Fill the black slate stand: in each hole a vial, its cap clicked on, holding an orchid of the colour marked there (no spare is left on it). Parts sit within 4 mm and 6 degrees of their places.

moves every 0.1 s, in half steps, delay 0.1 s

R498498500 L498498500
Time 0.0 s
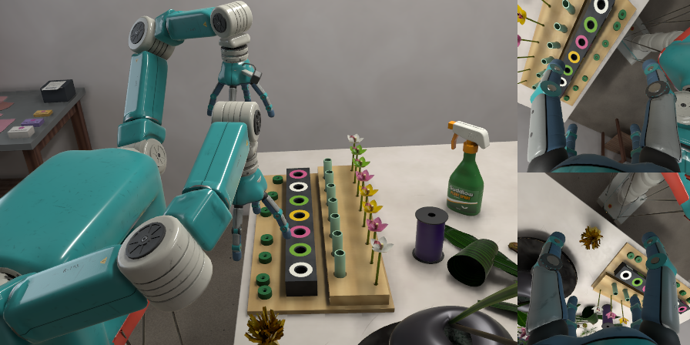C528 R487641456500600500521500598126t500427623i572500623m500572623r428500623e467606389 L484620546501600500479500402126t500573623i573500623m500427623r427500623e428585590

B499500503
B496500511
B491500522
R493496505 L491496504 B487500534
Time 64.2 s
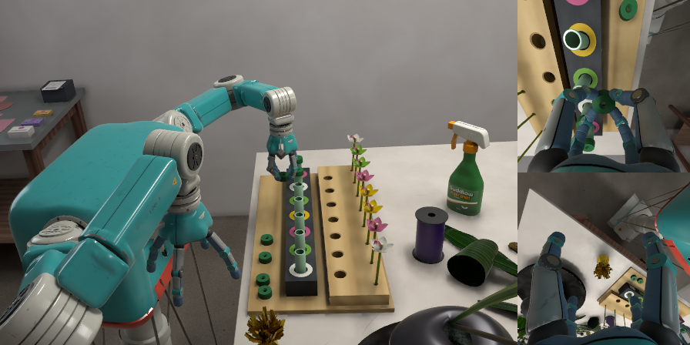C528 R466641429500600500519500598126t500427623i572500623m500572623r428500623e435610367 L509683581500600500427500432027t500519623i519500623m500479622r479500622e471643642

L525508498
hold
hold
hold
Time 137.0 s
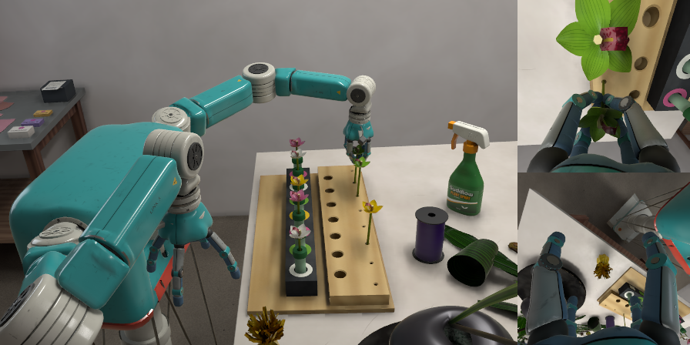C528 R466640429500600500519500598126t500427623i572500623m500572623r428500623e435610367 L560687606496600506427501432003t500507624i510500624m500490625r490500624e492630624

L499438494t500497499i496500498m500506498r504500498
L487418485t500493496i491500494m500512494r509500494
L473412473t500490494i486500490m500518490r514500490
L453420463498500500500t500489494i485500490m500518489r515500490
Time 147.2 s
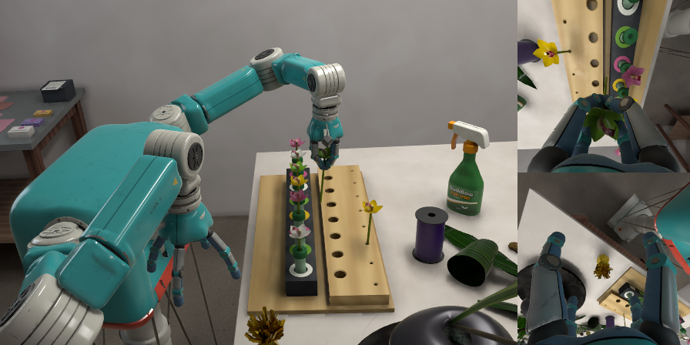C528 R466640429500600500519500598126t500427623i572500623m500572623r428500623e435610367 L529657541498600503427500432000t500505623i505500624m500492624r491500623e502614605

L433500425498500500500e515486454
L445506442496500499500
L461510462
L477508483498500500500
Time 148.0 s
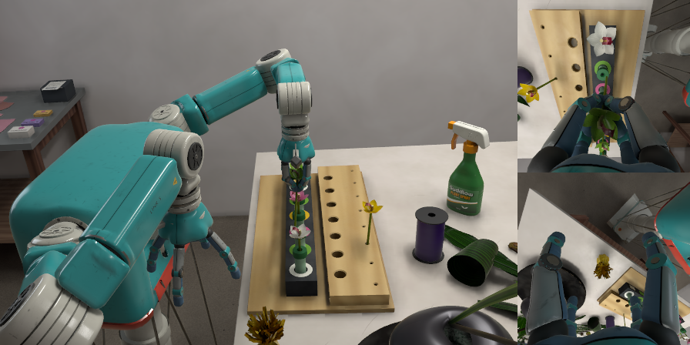C528 R466640429500600500519500598126t500427623i572500623m500572623r428500623e435610367 L513659522500600500427500432000t500505623i505500624m500492624r491500623e505612594

Lm499513492r509501495
L500498500501500496500m499513492r509501495
L500502498502500492500m499513492r509501495
L499504496502500490500m499513493r509501495
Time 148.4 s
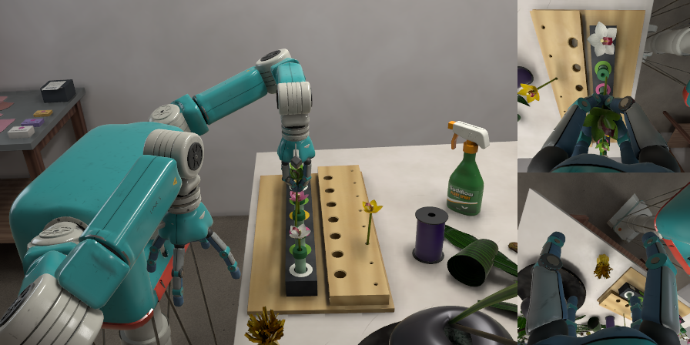C528 R466640429500600500519500598126t500427623i572500623m500572623r428500623e435610367 L514659522501600500427501432000t500505623i505500624m500492624r491500623e505612594

L498506498502500490500m499513493
L498510498502500492500m499513493
L498516500m499513493r509501496
L498532500500500498500m498513493r509501496
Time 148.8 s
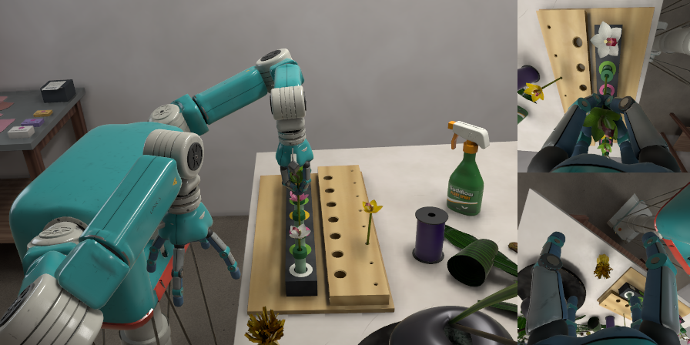C528 R466640429500600500519500598126t500427623i572500623m500572623r428500623e435610367 L514661521507600502427507432000t500505623i505500624m500492624r491500623e506612593

L498554500m498513493r509501496
L498574502t500491495i487500492m498514492r509501495
L500582502t500490495i486500491m498515491r511501494
L500576502t500489494i484500490m498517490r512501493
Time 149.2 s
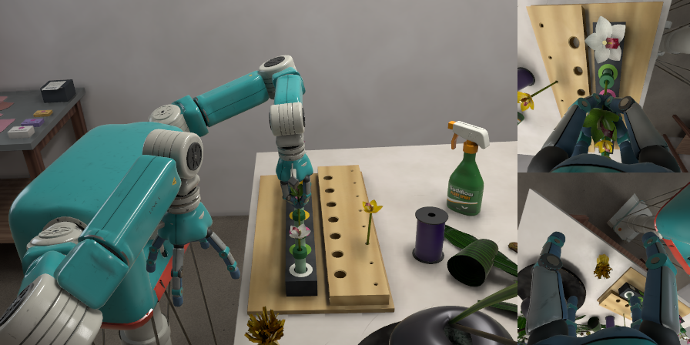C528 R466640429500600500519500598126t500427623i572500623m500572623r428500623e435610367 L514672521508600502427507432000t500505623i505500624m500492624r491500623e507617593

L498566502m498517489r512501493
L496546501i484500490m498517489r512501493
L498522502m498517489r512501493
Lt500488493m498516490r511501494
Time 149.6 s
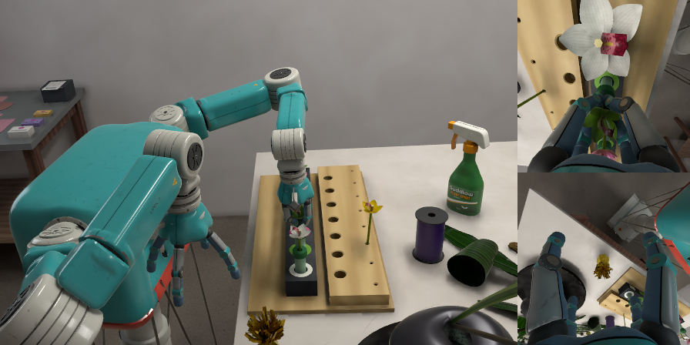C528 R466640429500600500519500598126t500427623i572500623m500572623r428500623e435610367 L514685521508600502427507432000t500505623i505500624m500493623r492500623e509625593

Lm498516490r511501494
Lm498516490r511502494
Lt500494497i492500496m499508496r506501498e500498502
L498502502t500499500i499500500m500500501r500500501
L500500502t500502500i502500500m500499500r499500500
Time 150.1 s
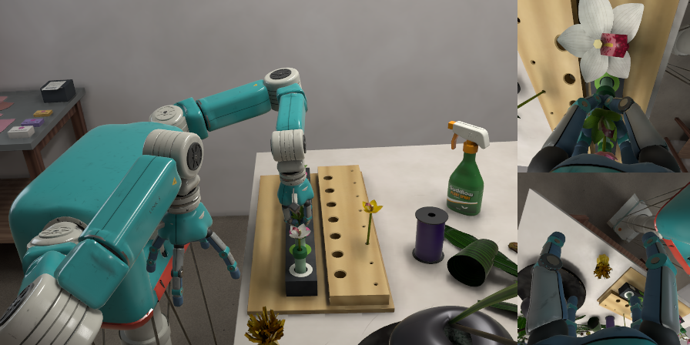C528 R466640429500600500519500598126t500427623i572500623m500572623r428500623e435610367 L514685521508600501427507432000t500505623i504500623m500493623r491500623e509624593

L500500502t500503499i503500499m500498499r498500499
L500498502t500504499i504500499m500497499r497500499
L498494502t500509500i510500500m500492500r492500500
L498490502t500515500i517500500m500484500r483500500
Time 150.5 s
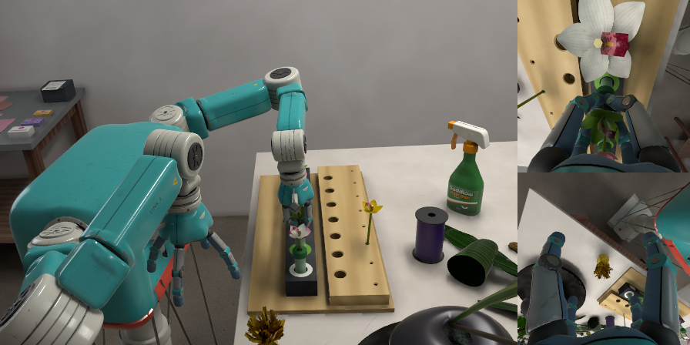C528 R466640429500600500519500598126t500427623i572500623m500572623r428500623e435610367 L514685521508600502427507432005t500508623i507500623m500490623r489500623e509624593

L498488500t500521500i523500500m500478500r477500500
L500488500t500524500i527500500m500474500r473500500
L500486500t500522500i524500500m500478500r478500500
L498476502r488500500
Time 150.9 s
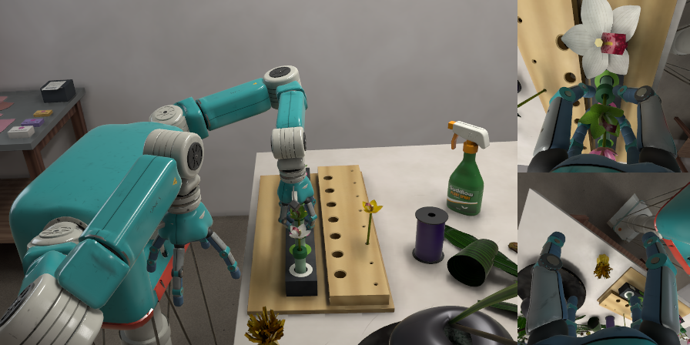C528 R466640429500600500519500598126t500427623i572500623m500572623r428500623e435610367 L514683521508600502427507432046t500530623i528500623m500470624r468500623e509623593

L498464502
L498444500
L496420499
L482408500
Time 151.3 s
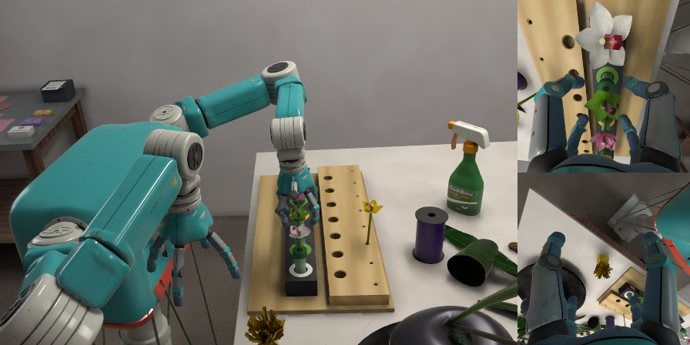C528 R466640429500600500519500598126t500427623i572500623m500572623r428500623e435610367 L514676521508600502427507432074t500544623i544500623m500457623r456500623e508619593

L458410503
L436424504e482450500
L417440504e480452498
L407452503e483458494
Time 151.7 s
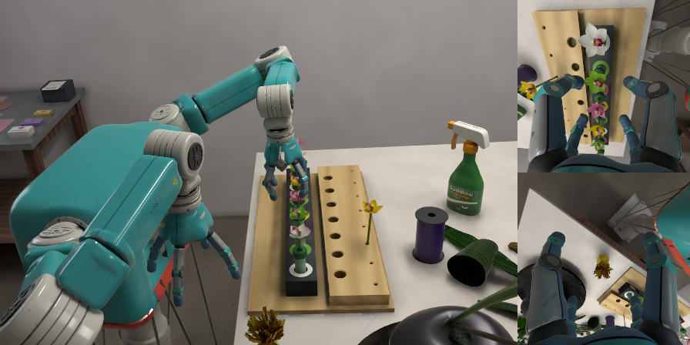C528 R466640429500600500519500598126t500427623i572500623m500572623r428500623e435610367 L506657522508600502427507432074t500544623i544500623m500456623r456500623e504609594

L406458505e484462490
L417464504e484462488
L434472503
L458480503
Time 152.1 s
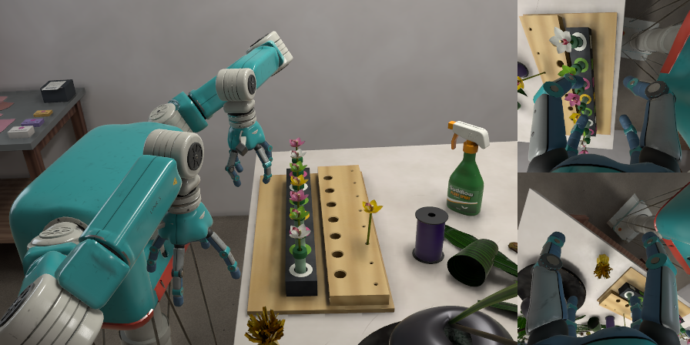C528 R466640429500600500519500598126t500427623i572500623m500572623r428500623e435610367 L486648522508600502427507432074t500544623i544500623m500456623r456500623e500600592

hold
hold
L500498500
L498498500
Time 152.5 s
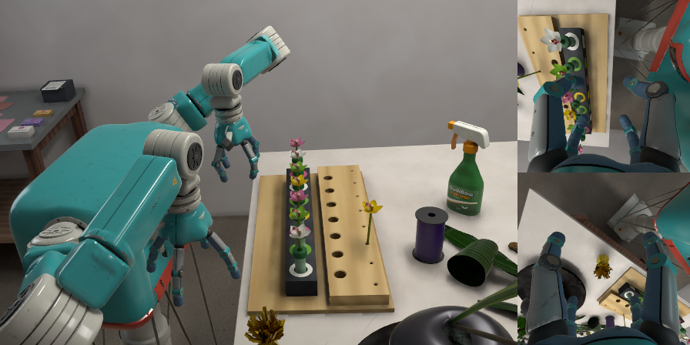C528 R466640429500600500519500598126t500427623i572500623m500572623r428500623e435610367 L481646523508600502427507432074t500544623i544500623m500456623r456500623e499597591

hold
hold
hold
hold
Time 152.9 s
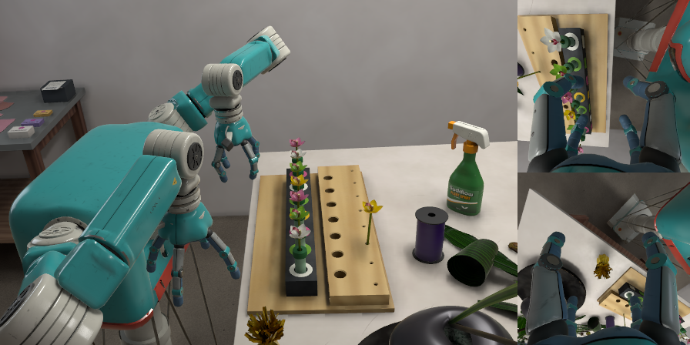C528 R466640429500600500519500598126t500427623i572500623m500572623r428500623e435610367 L481646523508600502427507432074t500544623i544500623m500456623r456500623e499597591

hold
hold
hold
hold
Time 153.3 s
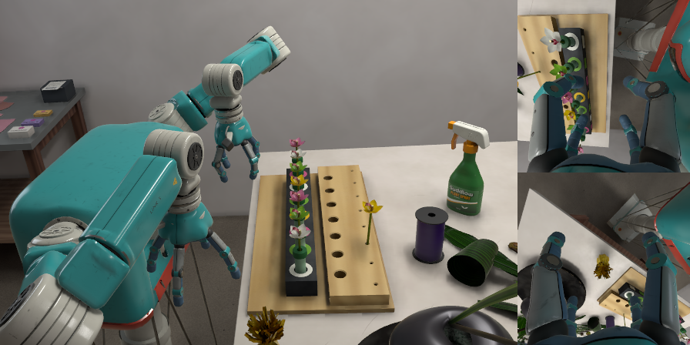C528 R466640429500600500519500598126t500427623i572500623m500572623r428500623e435610367 L481646523508600502427507432074t500544623i544500623m500456623r456500623e499597591

done
